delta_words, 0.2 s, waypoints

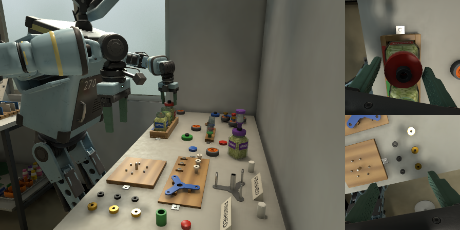R -159 228 692, 0 100 1, -24 1 -97, 80. L -20 358 1471, 5 99 9, 88 0 -48, 68. Base. Camera 494, 0 28 96, 100 0 0

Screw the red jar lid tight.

R right 0 L near 2 tipnear 4 ccw 20 tipleft 1 B500500500
